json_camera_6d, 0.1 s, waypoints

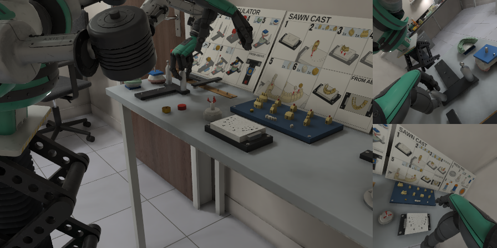R 88 -193 918, 5 92 39, 100 -7 5, 96, tips 15 -12 123, 21 106 124, 4 106 125, -13 107 122, -28 104 102. L -13 -171 1318, 4 92 38, 89 -21 41, 14, tips 14 -31 124, 24 -59 125, 6 -61 125, -10 -43 56, -22 -42 51. Base. Camera 428, -5 -92 -39
{"right": {"position": [0.088, -0.193, 0.918], "rotation": [-0.077, -0.389, 0.918, 0.996, -0.072, 0.054], "gripper": 0.096, "thumb": [0.015, -0.012, 0.123], "index": [0.021, 0.106, 0.124], "middle": [0.004, 0.106, 0.125], "ring": [-0.013, 0.107, 0.122], "little": [-0.028, 0.104, 0.102]}, "left": {"position": [-0.013, -0.171, 1.318], "rotation": [-0.460, -0.324, 0.827, 0.887, -0.210, 0.411], "gripper": 0.014, "thumb": [0.014, -0.031, 0.124], "index": [0.024, -0.059, 0.125], "middle": [0.006, -0.061, 0.125], "ring": [-0.010, -0.043, 0.056], "little": [-0.022, -0.042, 0.051]}, "base": [0.000, 0.000, 0.000]}

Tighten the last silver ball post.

{"right": {"position": [0.087, -0.193, 0.918], "rotation": [-0.078, -0.389, 0.918, 0.996, -0.072, 0.054], "gripper": 0.096, "thumb": [0.015, -0.012, 0.123], "index": [0.021, 0.106, 0.124], "middle": [0.004, 0.106, 0.125], "ring": [-0.013, 0.107, 0.122], "little": [-0.028, 0.104, 0.102]}, "left": {"position": [-0.014, -0.172, 1.318], "rotation": [-0.471, -0.323, 0.821, 0.881, -0.212, 0.423], "gripper": 0.001, "thumb": [0.014, -0.033, 0.124], "index": [0.024, -0.059, 0.125], "middle": [0.006, -0.059, 0.125], "ring": [-0.010, -0.043, 0.056], "little": [-0.021, -0.041, 0.052]}, "base": [0.000, 0.000, 0.000]}
